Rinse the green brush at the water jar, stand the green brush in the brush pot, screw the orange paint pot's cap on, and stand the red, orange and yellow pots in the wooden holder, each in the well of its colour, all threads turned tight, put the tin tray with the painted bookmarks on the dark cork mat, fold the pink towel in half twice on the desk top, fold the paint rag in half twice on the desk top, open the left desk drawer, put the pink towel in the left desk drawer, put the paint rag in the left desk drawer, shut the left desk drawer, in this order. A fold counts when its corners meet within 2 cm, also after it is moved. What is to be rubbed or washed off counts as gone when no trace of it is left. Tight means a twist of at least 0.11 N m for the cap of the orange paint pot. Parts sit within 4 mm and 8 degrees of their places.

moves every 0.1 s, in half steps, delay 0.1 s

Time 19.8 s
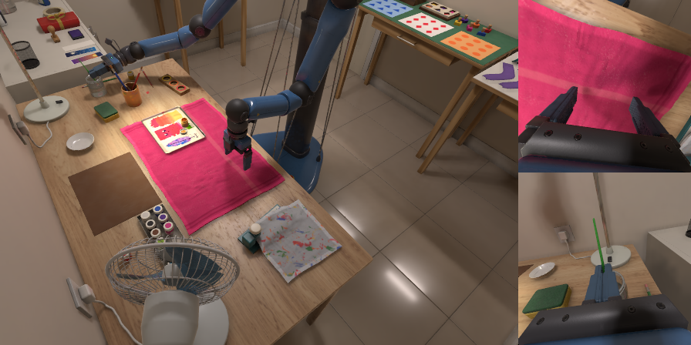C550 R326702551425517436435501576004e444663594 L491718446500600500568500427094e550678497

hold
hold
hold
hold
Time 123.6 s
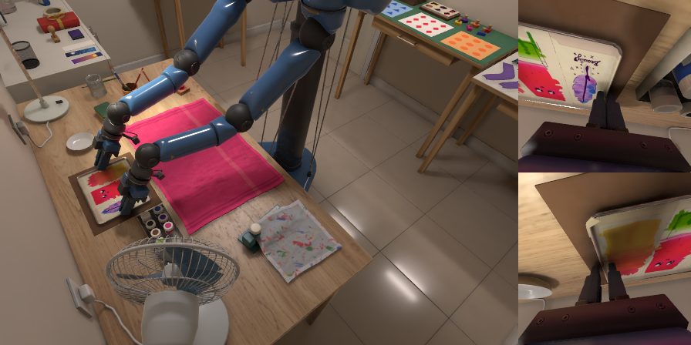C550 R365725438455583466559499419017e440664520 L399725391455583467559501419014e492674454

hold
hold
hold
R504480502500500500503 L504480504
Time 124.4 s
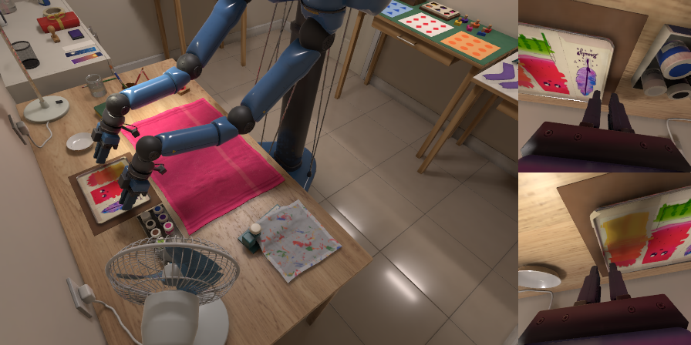C550 R366716442455584469555498417025e442669522 L402717393455584469555499416025e494676455

R495474548499532486500 L530474502497532486500
R491484547497534486500 L528482498497534486500
R491488547497534486504 L526486498499534486504
R491488547499534486500 L526488498499532486500
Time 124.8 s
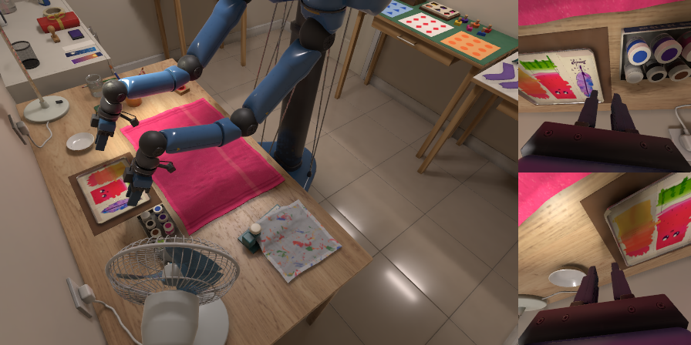C550 R365711453457588477533492406030e442672525 L409711393458588478533492406030e496677453

R489488547499534486500 L526488498497532486500
R489490545499532486500 L528490498497534486500
R491492545499532486504 L528492496499534486505
R491492547499534486500 L526492496499532486500
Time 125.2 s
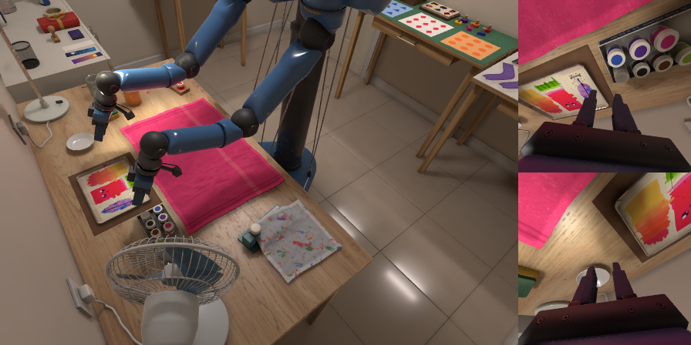C550 R362708463463592487507488401034e439672527 L415709392463592487506488401035e497675449

R491494547497534484500 L528494496499532486500
R490496549497532484500 L530496496497532484500
R490498549499532486504 L530496496497534484503
R491498547499532486500 L530498496499534486500
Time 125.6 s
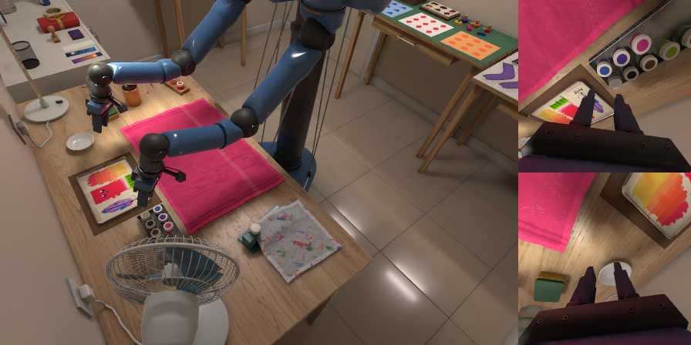C550 R360707474471596493480487403038e435670530 L421708391471596494480488403038e497672446

R491498545499534486500 L530498496499532486500
R491498545499534486500 L528498494497532486500
R491498545499532486504 L527498494497532486504
R491498545497532486500 L526498496499532486500
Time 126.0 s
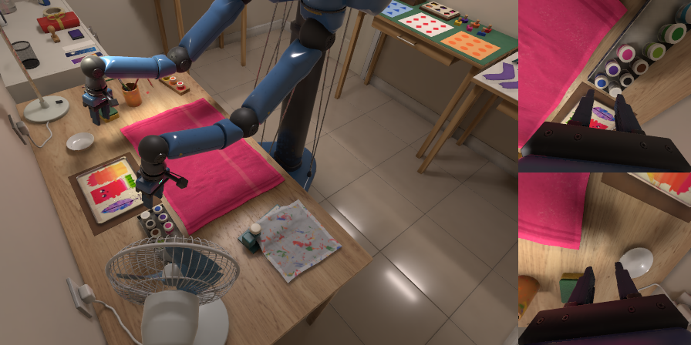C550 R358707484481598499455490411042e431669533 L428707390481598498455490411042e497669443

R491498543497534486500 L528498496499534486500
R491498541499534486500 L528498494497534486500
R491498539499532486500 L527498492497532486500
R491498535499528488500 L523498494499528488500
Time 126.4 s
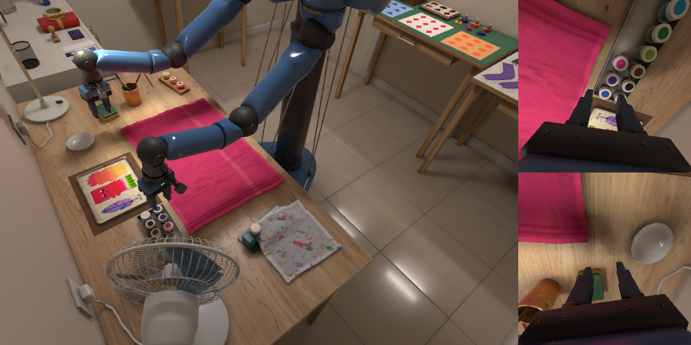C550 R356707493491600501433495426042e426667537 L434707389492600500433495426042e496667441

R492498531499526490503 L519500493499526490503
R494498524499520492500 L514500495499520492500
R497500516498512494500 L510498497498512494500
R499500508500506498500 L506498498498506496500
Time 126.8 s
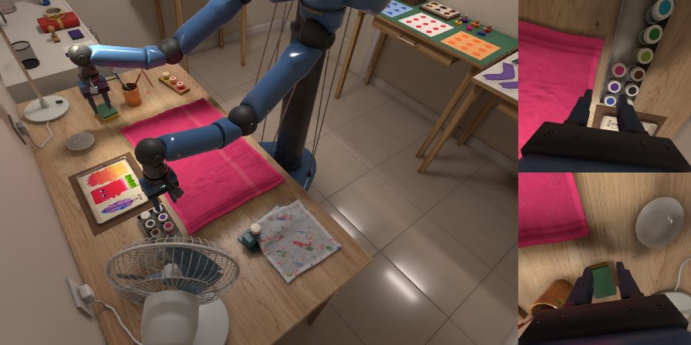C550 R354707500499600500421499439045e422664540 L437707388499600500421499439045e495665440

R500500502500502500500
hold
hold
hold
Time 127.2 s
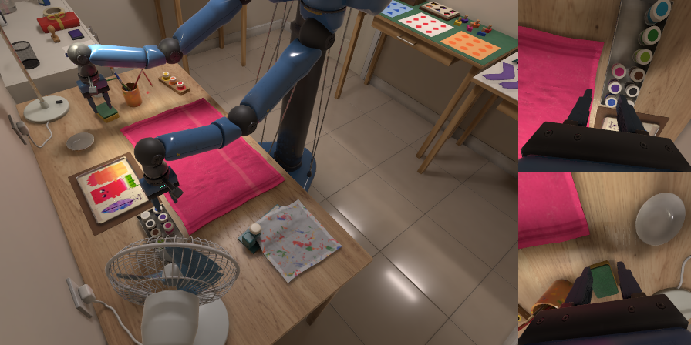C550 R354707500499600500420500440045e422664540 L438707387500600500420500441045e495665441

hold
B498504500
B492512501
B485523502
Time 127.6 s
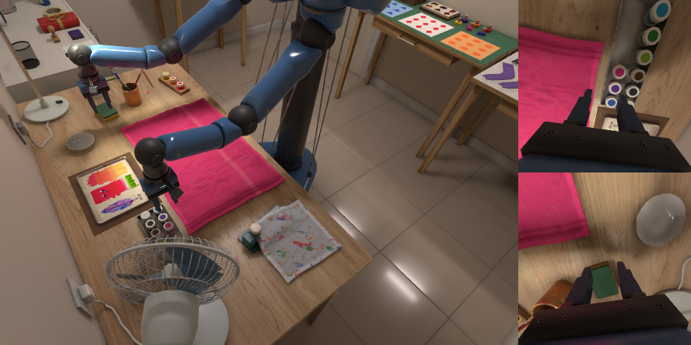C550 R356708499500600500420500440045e424664539 L439707387501600500420500440045e498665440

B479531502
B477535502
R506494498 B479531503
B485522502
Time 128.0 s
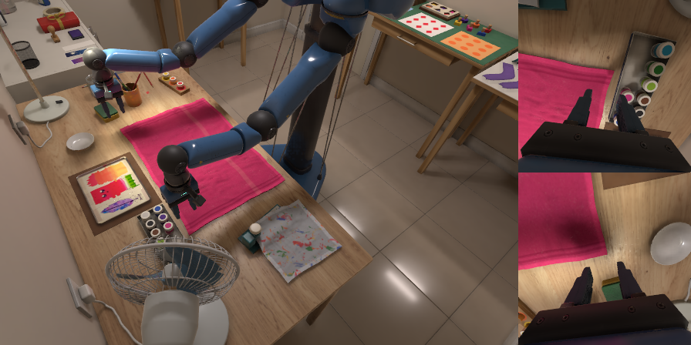C550 R374706491499600500420499440045e440664533 L458707379500600500420500440045e514665433

B493510500
hold
hold
hold
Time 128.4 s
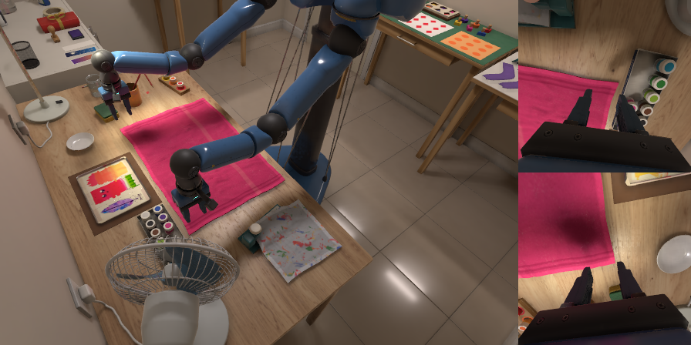C550 R376707491499600500420500440045e444664531 L460707379500600500420500440045e518665432

hold
R506494498500500500500
hold
hold
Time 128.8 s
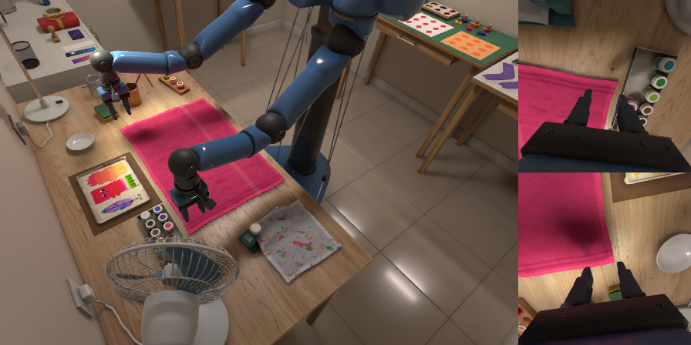C550 R376707491500600500420500440045e443664532 L460707379500600500420500440045e517665432

hold
hold
R500530506 L500532504
R501562512500502500500 L498564506
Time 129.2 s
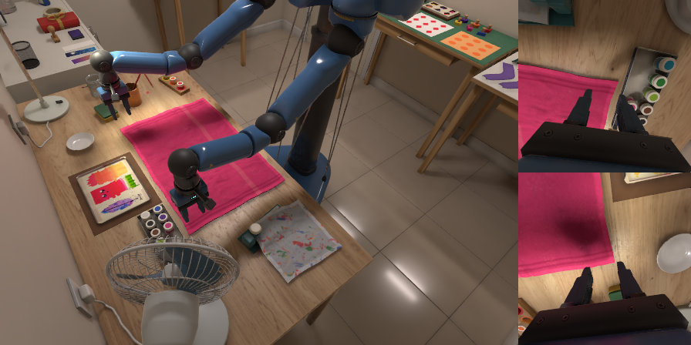C550 R376708491500600500420500440045e443664532 L460708379500600500420500440045e517665432

R501578514 L493574508500502500500
R497572512 L493568508
R499552508 L498552506
R502528502 L500530502
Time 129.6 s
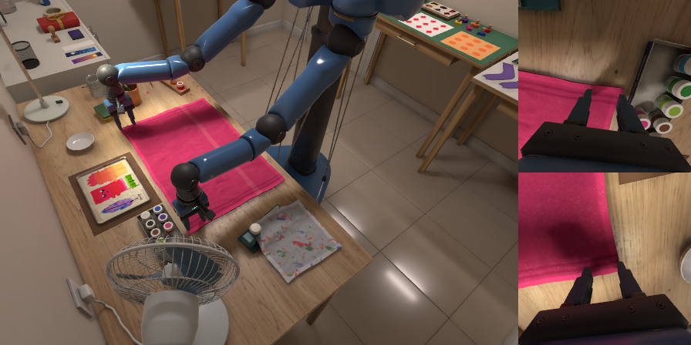C550 R376724494500600500420500440045e445668534 L459724380501600500420500440045e518668434

R502514500 L500514500
R500510500 L502510500
L500506500
R500504500 L500504500
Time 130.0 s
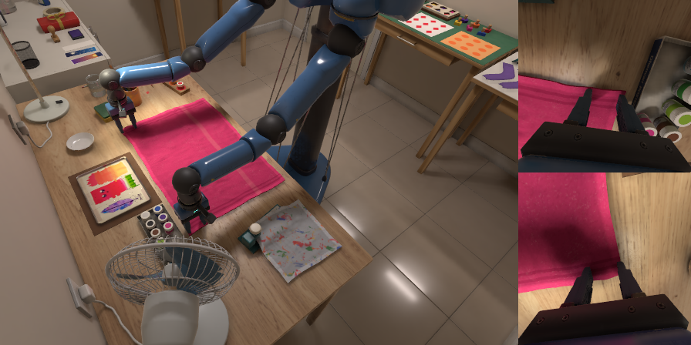C550 R376727494500600500420500440045e445668534 L459727380500600500420500441045e518668434

hold
hold
R502504502500500500492 L502504502500500500492
R504504504500500500490 L506502504500500500490
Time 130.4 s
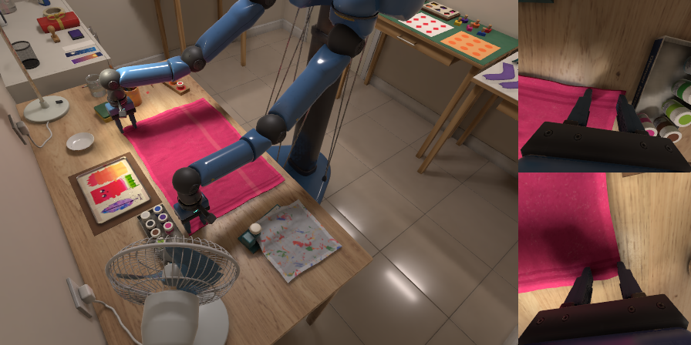C550 R376727494500600500420500440045e445668534 L459727380500600500420500441045e518668434

R506504504 L508502507
R508502507 L508504505
R508502507500500500490 L506502504502500500490
R506504504500500500490 L506502504502500500490
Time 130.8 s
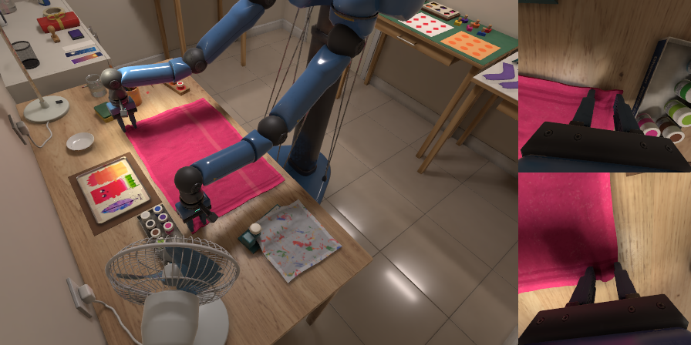C550 R377727495500600500420500440029e446670535 L460727381500600500420499441030e519670435

R506504504500500498492 L506504504500500498490
R508504505500500498490 L508502505500500498490
R508504505 L508502507
R508504505502500500492 L506504504500500500492
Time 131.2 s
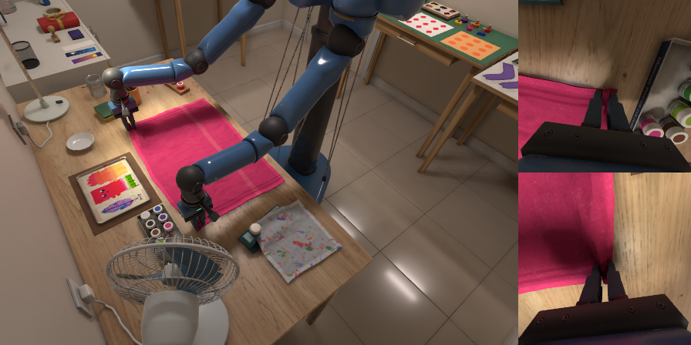C550 R378727495500600499420500440015e447672536 L462727382500600500420500441015e520672436

R508502507502500500492 L508502505500500500492
R508504507 L510504507
R506504504
hold
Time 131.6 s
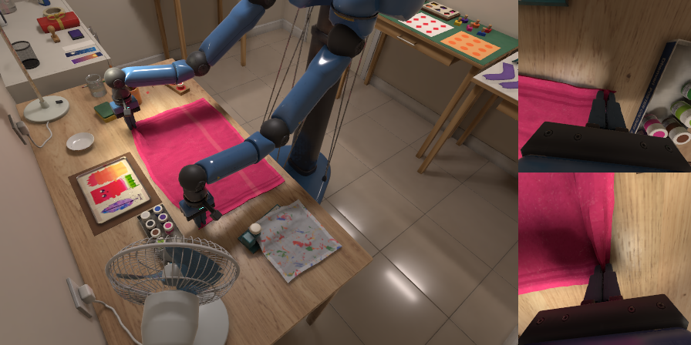C550 R379727496499600500420500440006e449675537 L463727383500600499420499441007e522675437

hold
hold
R504492504500500500500 L504492502
R506480506498500502500 L508480505500500502500
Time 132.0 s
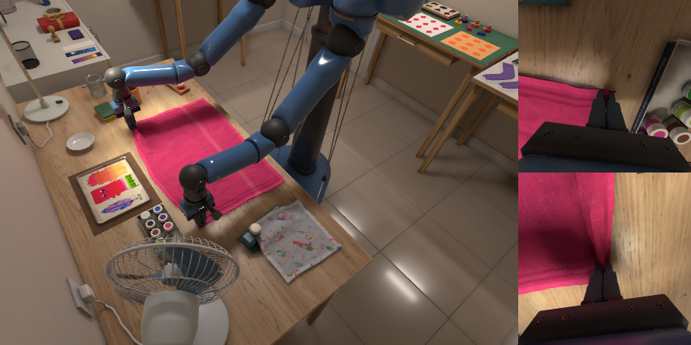C550 R380727497500600500420500440006e449675537 L463727383500600500420500441007e522675437

R509466509496500506500 L511466509496500506500
R515456511493500508500 L515456511493500508500
R521454516491500511500 L521456516491500511500
R525460518489500515500 L525460518489500515500
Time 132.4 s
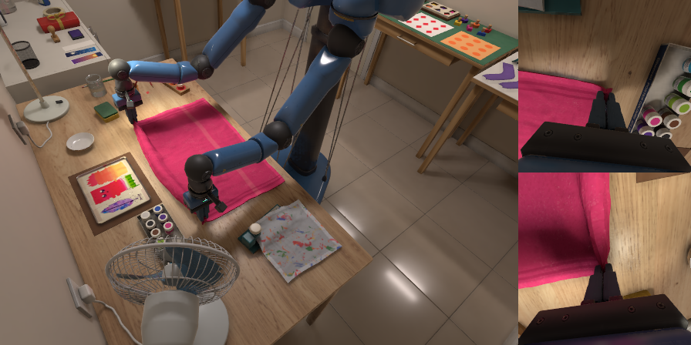C550 R383718499493600495420491441006e454682540 L466718386493600495420492441007e526682441

R529466520487500517500 L529466520487500519500
R528468522487500519500 L531468520487500519500
R530470522487500519500 L530470522487500519500
R532472522487500519500 L530472524487500519500
